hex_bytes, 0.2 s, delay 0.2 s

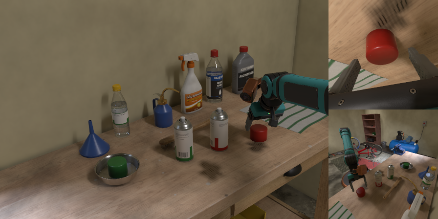R 318 644 1181, -9 88 46, -98 0 -19, 88. Camera 707, -3 43 90, 100 6 0

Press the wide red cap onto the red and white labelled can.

8017FB88F8008008003C3
